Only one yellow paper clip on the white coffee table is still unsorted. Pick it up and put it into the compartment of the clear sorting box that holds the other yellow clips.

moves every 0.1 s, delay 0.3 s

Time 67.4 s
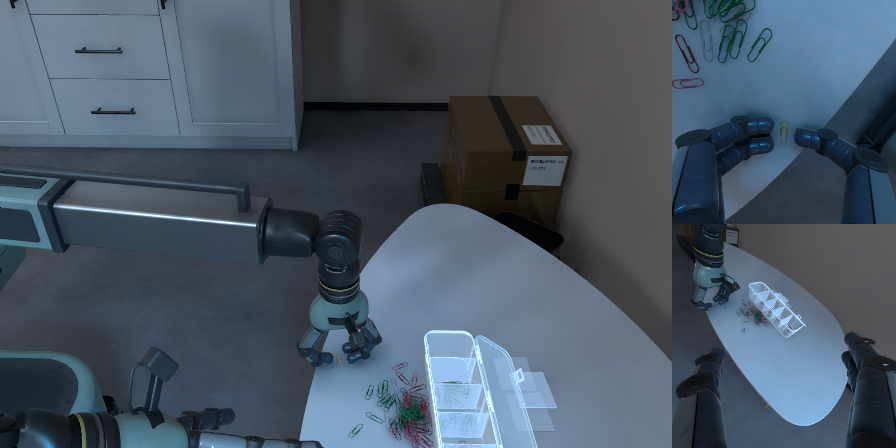C536 R479624335575550543564457437126t500425646i512574647m488574647e411599317 L498681410500600500405500468019t500518629i512483630m488483630e473620413

Li500505500m500505500
Lt500497500i500505500m500505500
Lt500497500i500504500m500505500
Lt500497501i500504501m500504501
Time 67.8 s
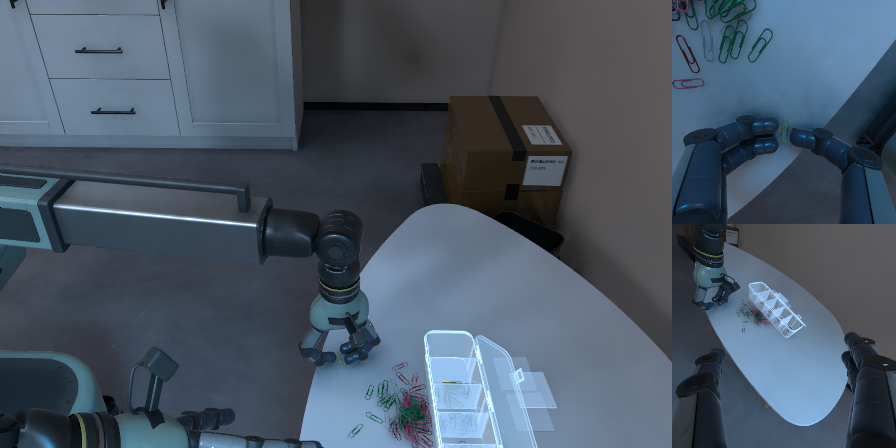C536 R479624335575550543564457437126t500425646i512574647m488574647e411599317 L498681410500600500405500468008t500513629i512488630m488488630e473620413

Lt500501501i500504501m500500501
Lt500500499i500500499m500501499
Lt500498498i500501498m500502498
L499499500
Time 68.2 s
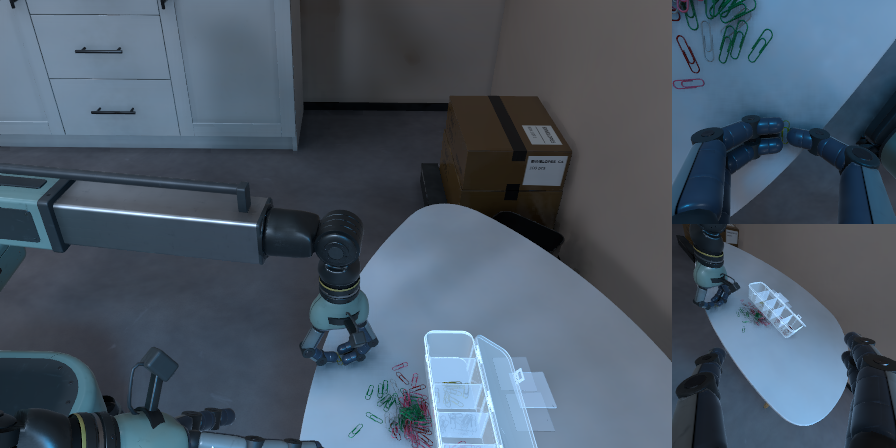C536 R479624335575550543564457437126t500425646i512574647m488574647e411599317 L498681410500600500405500468002t500511630i512492631m488492631e473620413

L499494500t500497499i500502500
L499490500
L500487500
L500486500
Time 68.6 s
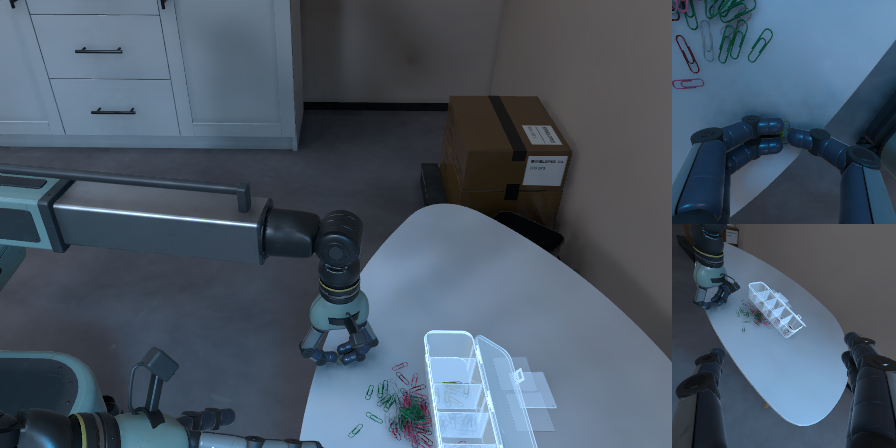C536 R479624335575550543564457437126t500425646i512574647m488574647e411599317 L498681410500600500405500468002t500512629i512492630m488492630e473620413

L500486500
L500485500
L500486500
L500489500
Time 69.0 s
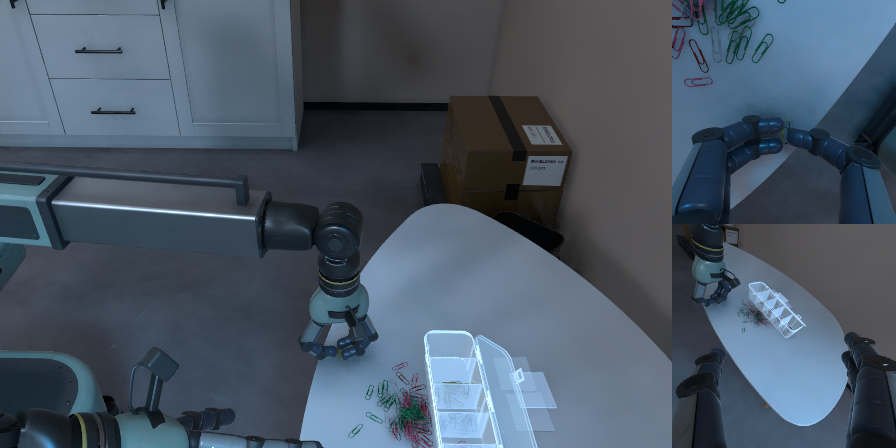C536 R479624335575550543564457437126t500425646i512574647m488574647e411599317 L498677410500600500405500468002t500512629i512492631m488492630e473617413

hold
hold
hold
L501491500i500503498m500503499
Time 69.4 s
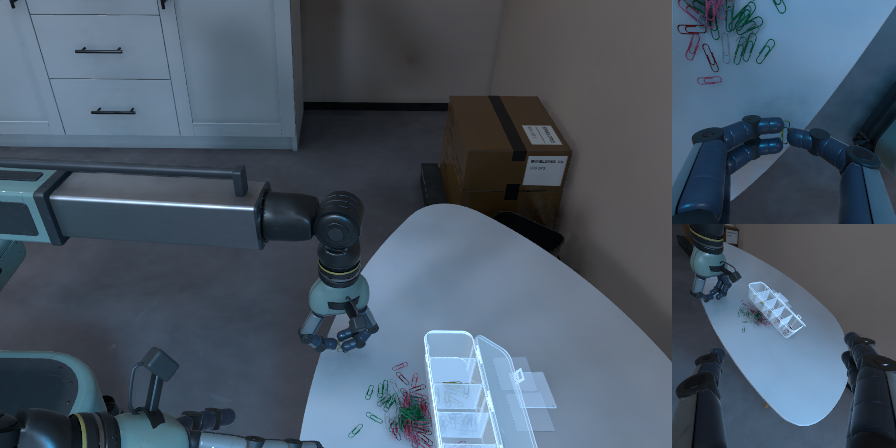C536 R479624335575550543564457437126t500425646i512574647m488574647e411599317 L498673410500600500405500468002t500512629i512492631m488492630e473613413

L503482499500499499500
L507474497499496496500
L513472494498492492500
L518475492497489488500
L522480490496486486500
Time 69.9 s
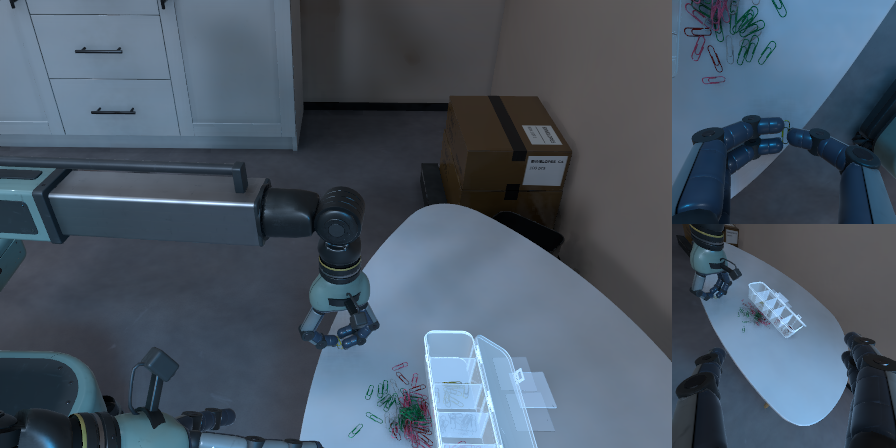C536 R479624335575550543564457437126t500425646i512574647m488574647e411599317 L498671410500600500405500467002t500512629i512492630m488492630e473611413

L524485490494485485500
L525489489494485484500
L526491489493485484500
L525493489492486484500
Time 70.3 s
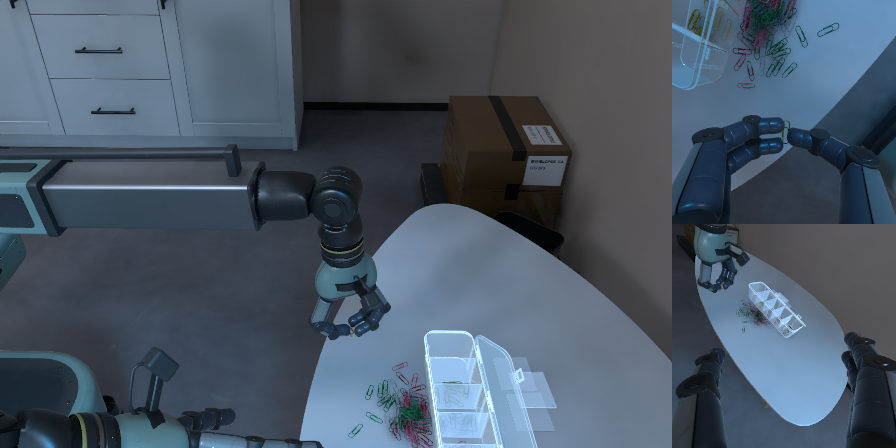C536 R479624335575550543564457437126t500425646i512574647m488574647e411599317 L504662407512599498410510457002t500512629i512492630m488492630e472604412

L525494489492486484500
L525496489491486484500
L525497489490486484500
L525499490489486485500
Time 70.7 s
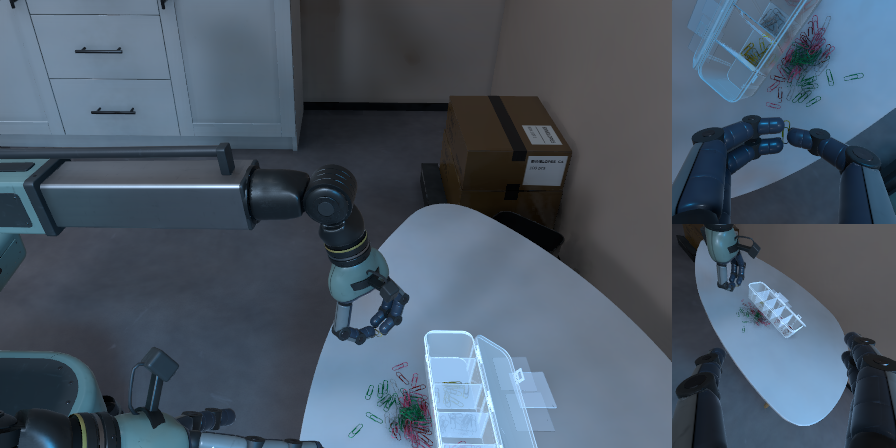C536 R479624335575550543564457437126t500425646i512574647m488574647e411599317 L513659404530595494422521441002t500512629i512492630m488492630e470604411

L525500489489487485500
L525500489489487485500
L526501489488488485500
L527503489488488485500
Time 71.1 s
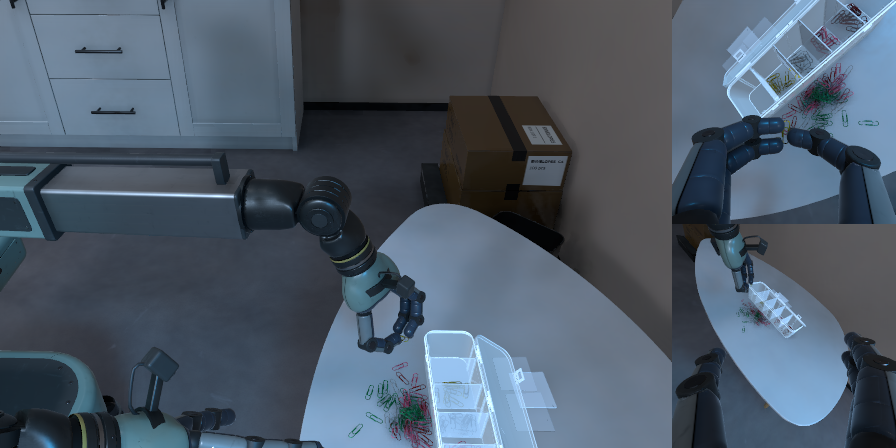C536 R479624335575550543564457437126t500425646i512574647m488574647e411599317 L522658400548587491438526426002t500512629i512492630m488492630e468607409

L527504489488490486500
L525506489489491488500
L522508490491494491500
L518508492494496494500
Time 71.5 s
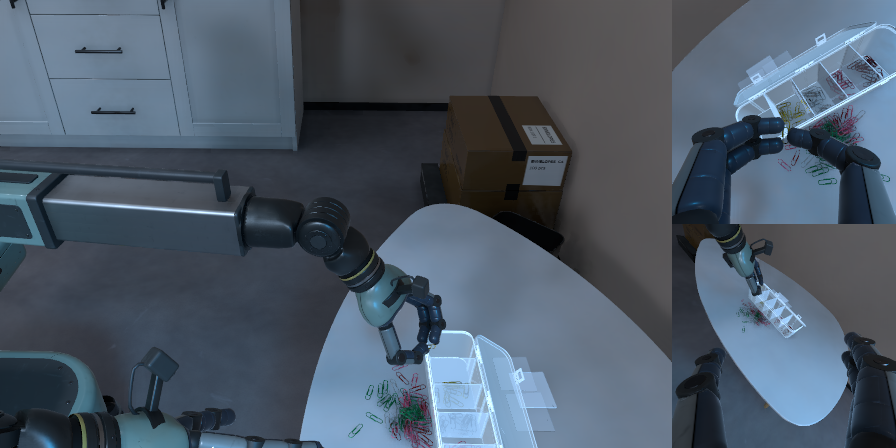C536 R479624335575550543564457437126t500425646i512574647m488574647e411599317 L532659396564576488454525415002t500512629i512492630m488492630e468613408

L512509495
L507508497499499498500
hold
hold
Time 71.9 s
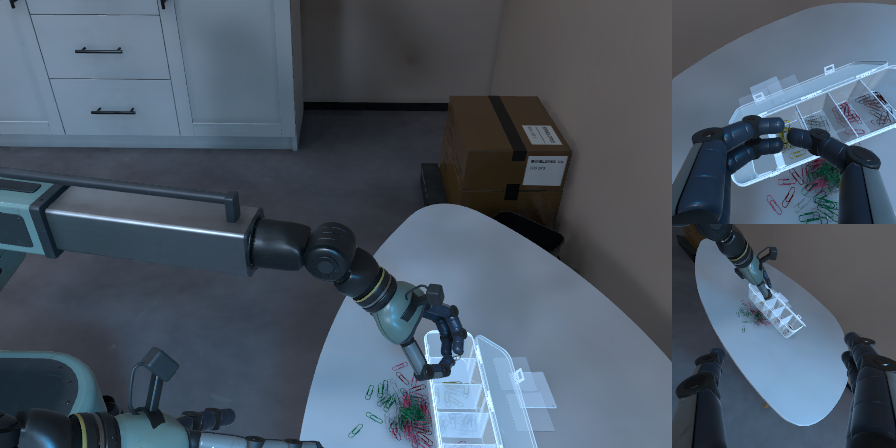C536 R479624335575550543564457437126t500425646i512574647m488574647e411599317 L540661393573567486464520409002t500512629i512492630m488492630e471620406

hold
hold
Lt500498499i500501499m500501500
Lt500499500i500501500m500501500
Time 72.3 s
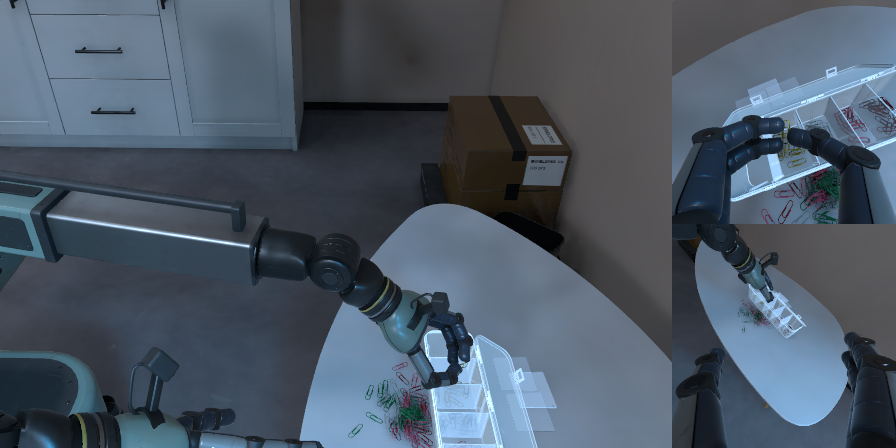C536 R479624335575550543564457437126t500425646i512574647m488574647e411599317 L542663392574566486466519408002t500512629i512492630m488492630e472622405

Lt500502500i500498500m500498500
Lt500505500i500495500m500495500
Lt500511500i500488500m500488500
Lt500511501i500486500m500486500
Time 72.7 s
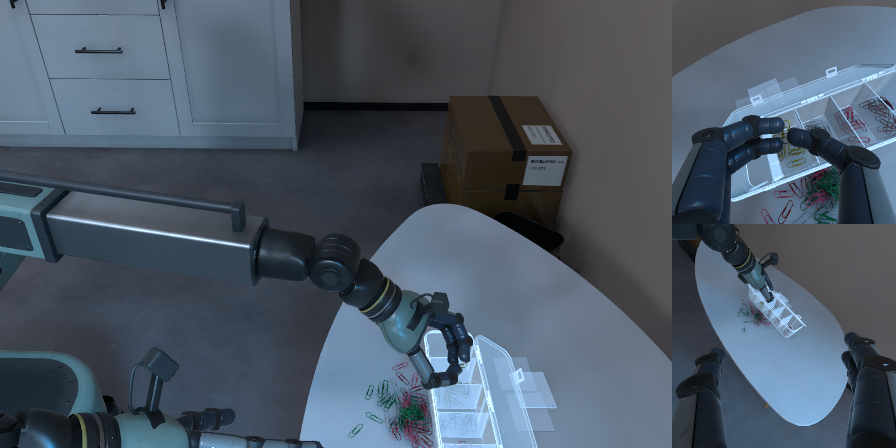C536 R479624335575550543564457437126t500425646i512574647m488574647e411599317 L542663392574566486466520408002t500512630i512492630m488492631e472622405

hold
Lt500504500
hold
hold
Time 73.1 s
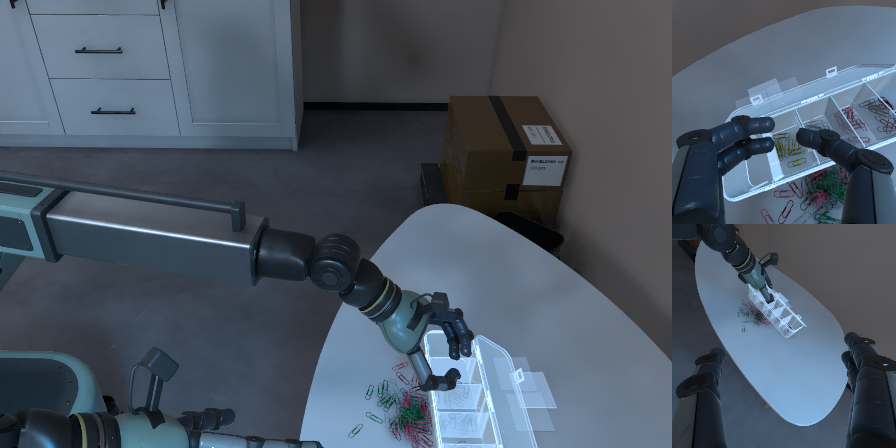C536 R479624335575550543564457437126t500425646i512574647m488574647e411599317 L542663392574566486466520408024t500522630i512481630m488481631e472622405

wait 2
L500495500
L499487500
L496476501500500501500
L492465502500500502500
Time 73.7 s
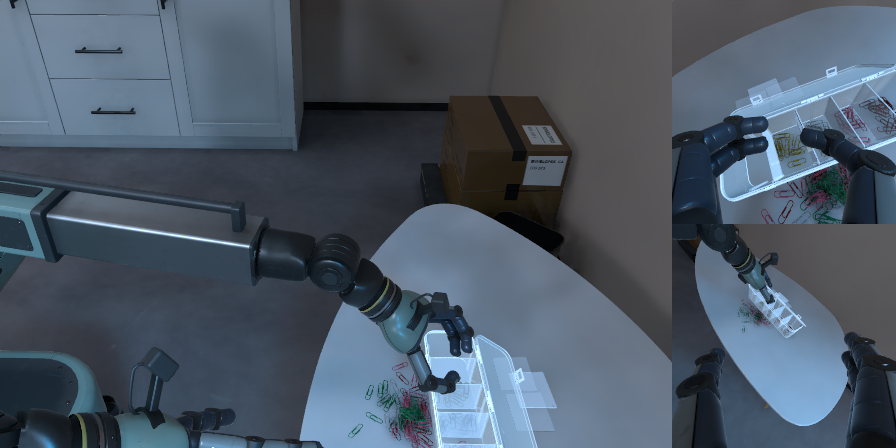C536 R479624335575550543564457437126t500425646i512574647m488574647e411599317 L542663392574566486466520408030t500525630i512477630m488477631e472622405

L486458503501500505500
L481455504502500509500
L475455505502500512500
L472456506502500513500
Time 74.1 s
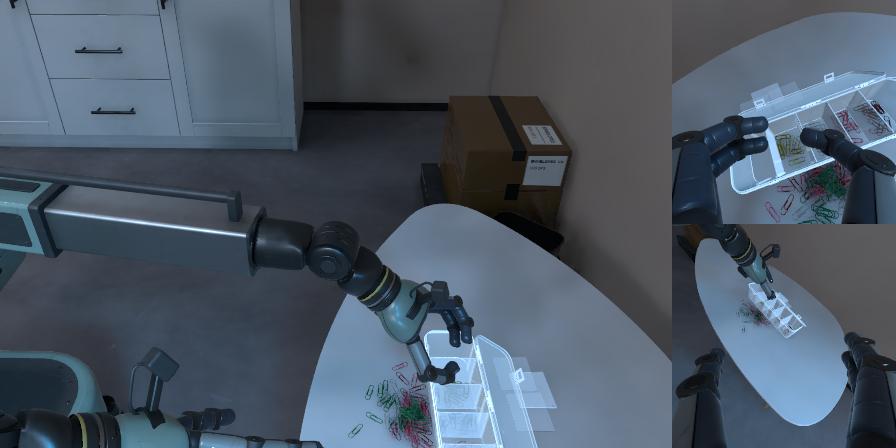C536 R480624335575550543564457437126t500425646i512574647m488574647e411599317 L541657392574566486465519408030t500525630i512477630m488477631e471617405

L470460506502500513500
L472465506502500511500
L476472505502500508500
L481479504501500505500
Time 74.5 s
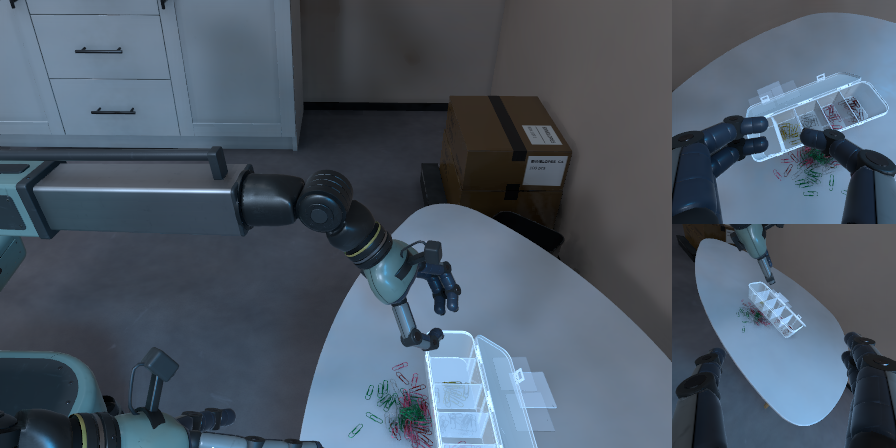C536 R479624335575550543564457437126t500425646i512574647m488574647e411599317 L533642393565575488463517409030t500525630i512477630m488477631e469600406

L487487502
L493493501
hold
hold
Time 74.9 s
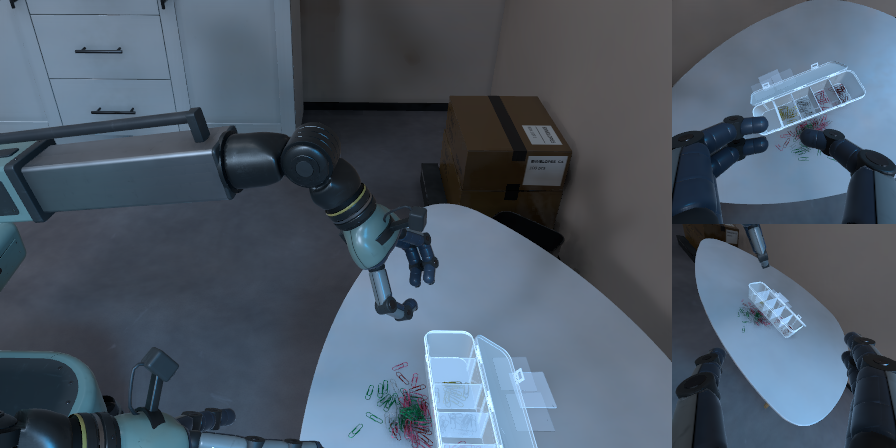C536 R479624335575550543564457437126t500425646i512574647m488574647e411599317 L524632395557581489462515409030t500525630i512477630m488477631e465588406

hold
hold
hold
hold
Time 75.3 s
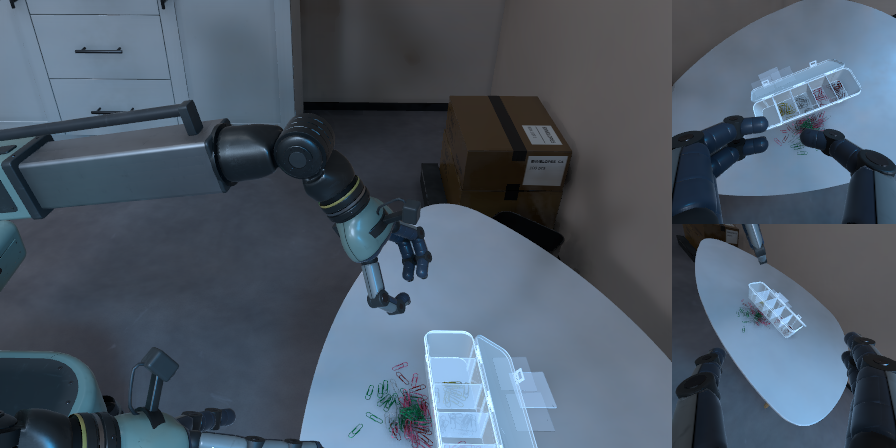C536 R479624335575550543564457437126t500425646i512574647m488574647e411599317 L522631395557582489462515409030t500525630i512477630m488477631e464586407

hold
hold
hold
hold
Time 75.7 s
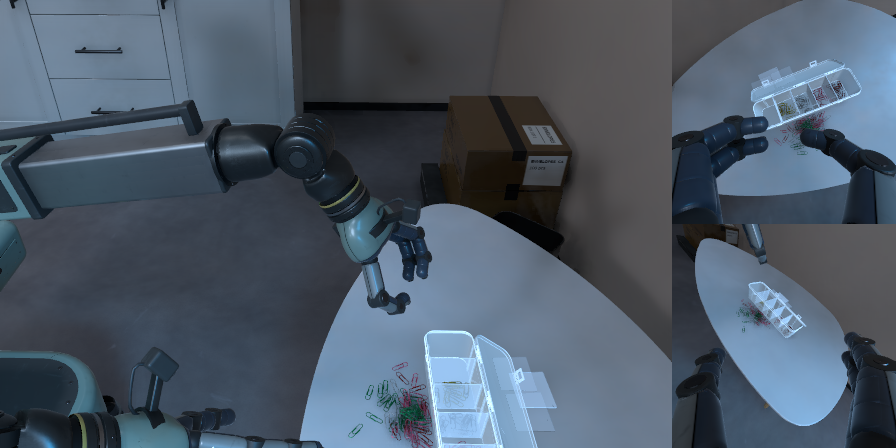C536 R479624335575550543564457437126t500425646i512574647m488574647e411599317 L522631395557582489462515409030t500525630i512477630m488477631e464586407

hold
hold
hold
hold
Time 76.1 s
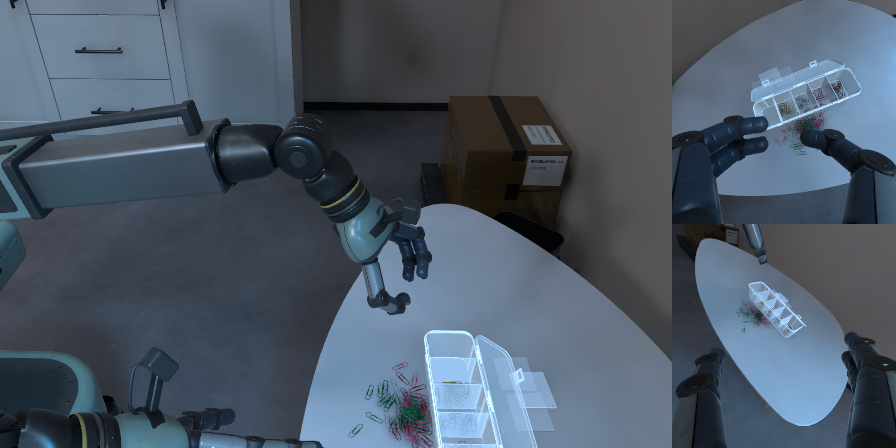C536 R479624335575550543564457437126t500425646i512574647m488574647e411599317 L522631395557582489462515409030t500525630i512477630m488477631e464586407

done
